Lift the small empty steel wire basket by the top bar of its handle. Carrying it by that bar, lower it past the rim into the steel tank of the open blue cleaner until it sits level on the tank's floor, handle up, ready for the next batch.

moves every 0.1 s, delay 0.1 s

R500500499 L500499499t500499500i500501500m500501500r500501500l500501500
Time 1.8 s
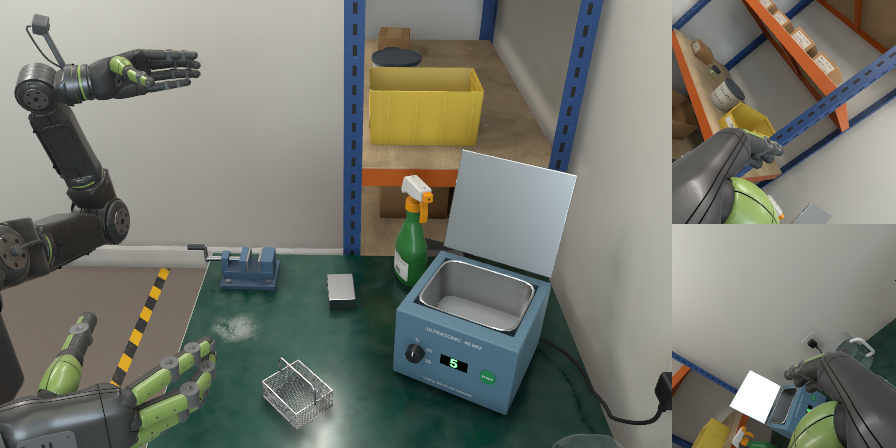C532 R459599357527501596596508473096t515488623i521606624m504606625r487607622l472604602e419660275 L434588507591495458458503409096t515512623i521394624m504394625r487393622l472396602e388666514

L505500497501501500500t500489501i500512501m500512500r500512500l500509505
L512500495502504500500i500513501l500508504
L524501491503508501500t500485501i500513501m500512500r500512500
L537502486505512502500t500487500i500512500m500512500r500512500l501510504
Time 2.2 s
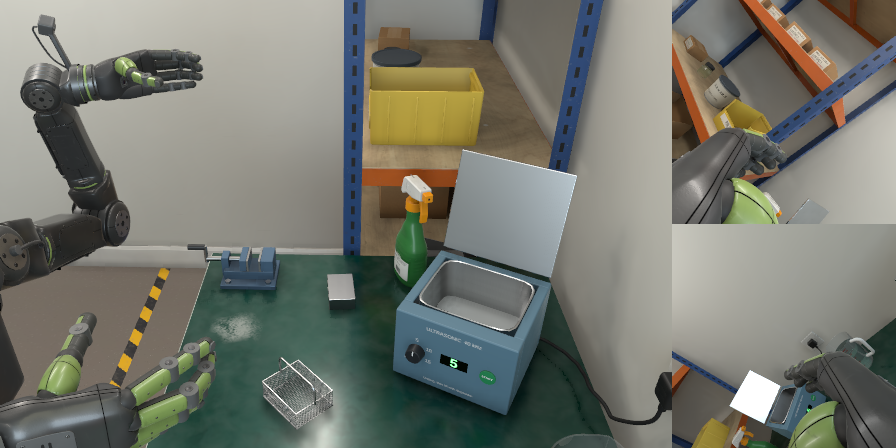C532 R459599357527502596596508473096t515488623i521606624m504606625r487607622l472604602e419660275 L439588505588497453453505412079t515500624i521408625m504406625r487405622l472405607e388667514

L544502482507514502500t500487500i500511500m500512500r500512500l500513502
L545502481508516502500t500488500i500510500m500512500r500512500l500513501
L542501480508517502500t500488500i500511500m500512500r500512500l500510500
R500499499 L540499479508516501500t500490500i500512500m500512500r500512500l500510499
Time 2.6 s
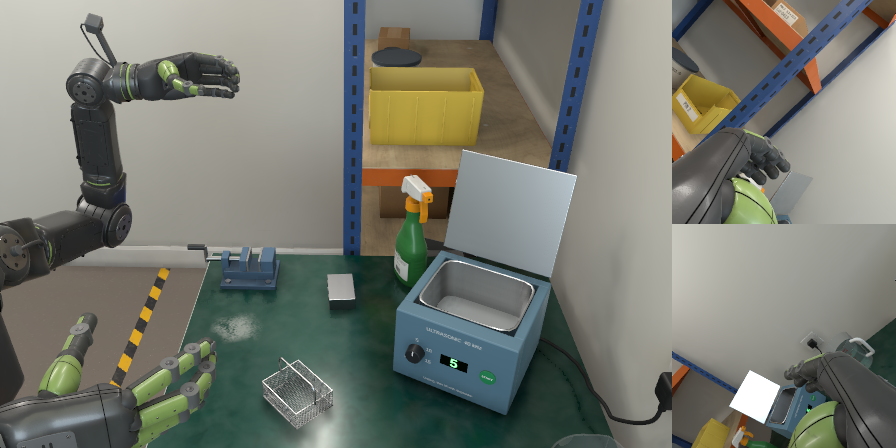C532 R459600357527502596596508473096t515488623i521606624m504606625r487607622l472604602e419660275 L458590496574506433433512427049t515485624i521421626m504420625r488420622l473420609e389665514

L537498478509516499500t500491500i500512500m500512500r500512500l500510500
L535497477510516497500t500492500i500506500m500505500r500505500l500504500
L532498477510514494500t500497500i500504500m500505500r500505500l500504500
L528498477511512491500t500497500
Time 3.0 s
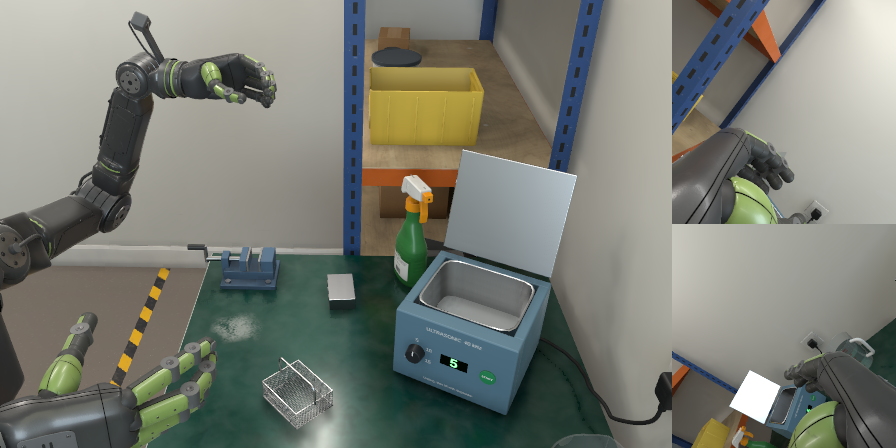C532 R460599357527502596596508473096t515488623i521606624m504606625r487607622l472604602e419660275 L473589486558515419419525447029t515475625i521432626m504431625r488430622l472428609e389656517

L525500477512510490500t500498499i500503499
L523502476512508490500t500493498i500505499m500503499
L522506475513505495500t500499500i500500499m500501500
L520511475515502502500i500499501
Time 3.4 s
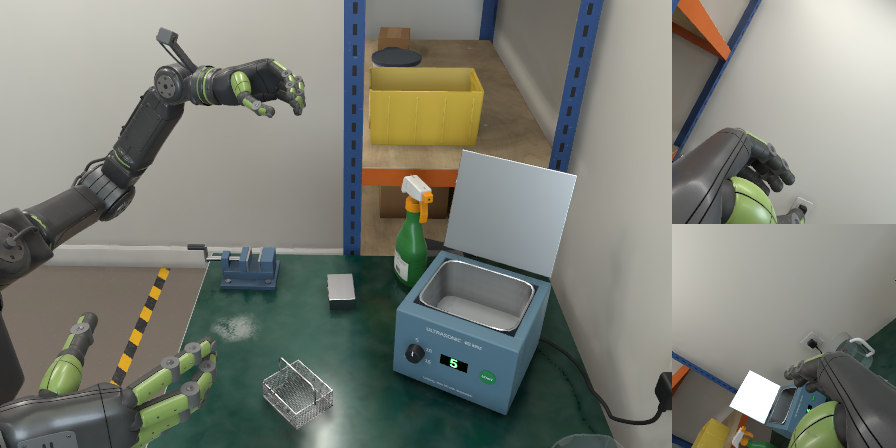C532 R460599357527502596596508473096t515488623i521606624m504606625r487607622l472604602e419660275 L484592475549524416417543464021t515471623i521436625m504434625r488433622l472431609e392650517

L515514479514498509500t500502501m500499500
L511515483511495513500
L509514486509493514500
L508514488508492514500i500500499
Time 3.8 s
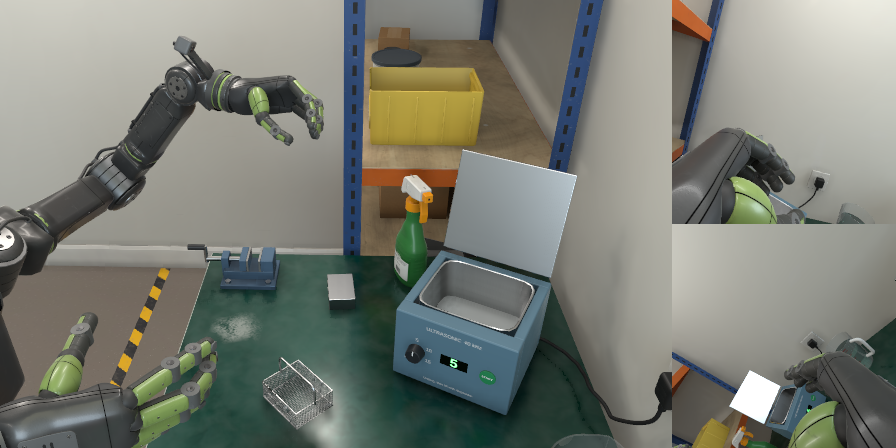C532 R460599357527502596596508473096t515488623i521606624m504606625r487607622l472604602e419660275 L490599468548547425413534466025t515473624i521434626m504433625r488433622l472431609e400645516

L506514488508491515500
L505515488508491515500
L504515488508490514500
L504517487508490513500
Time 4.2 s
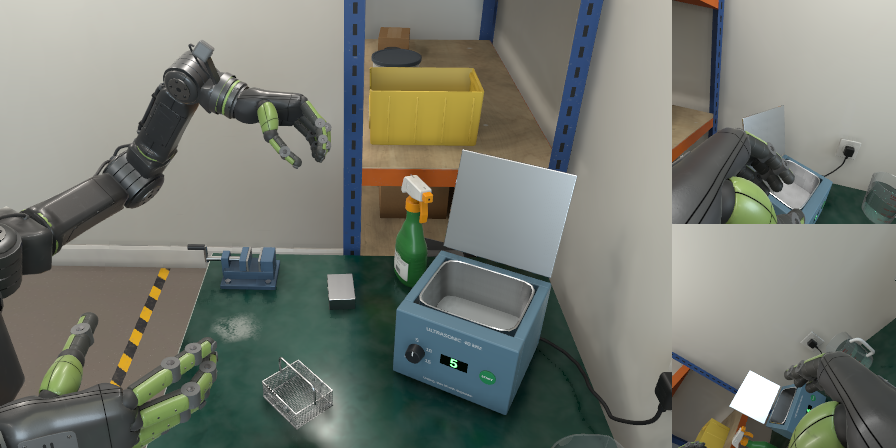C532 R460599357527502596596508473096t515488623i521606624m504606625r487607622l472604602e419660275 L492607464545565438412519456025t515473624i521434625m504433625r488433622l472431609e410641511

L504518486509490512500
L503520485509489512500
L502523484510488511500
L502526482511489510500
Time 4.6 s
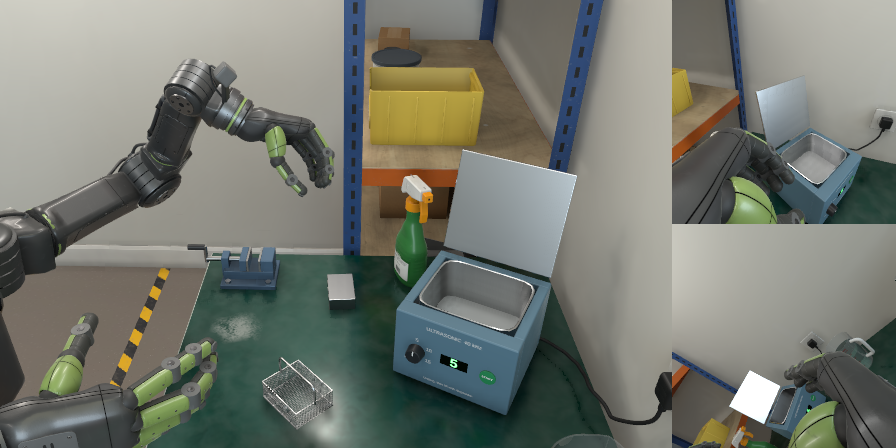C532 R460599357527502596596508473096t515488623i521606624m504606625r487607622l472604602e419660275 L494617458541580456418511444025t515473624i521434625m504433625r488433622l472431609e420638505

L500528480512489507500
L497531478513489505500e518497484
L494533475515490502500e513492488
L492535473516491499500e511487489
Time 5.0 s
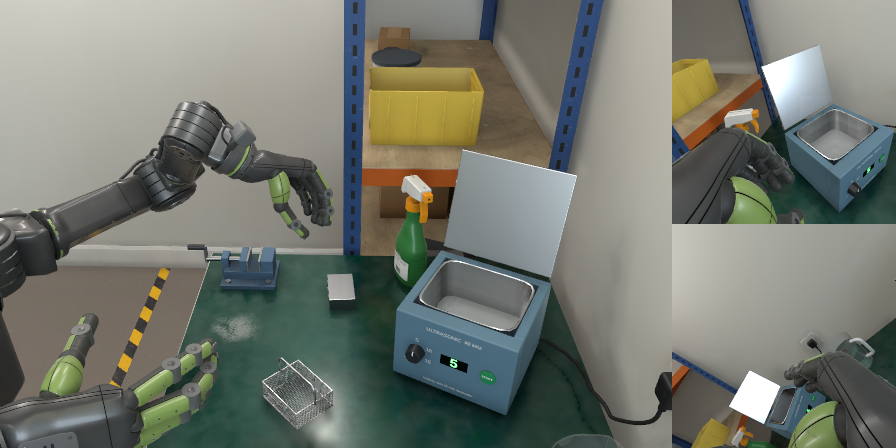C532 R460600357527502596596508473096t515488623i521606624m504606625r487607622l472604602e419660275 L493632449540589480427517433025t515473624i521434625m504433625r488433622l472431609e427636499

L489536472516493497500e512485487
L486538471516495495500e514485484
L484536472515497494500e515480480
L483532473514498494500e515467476
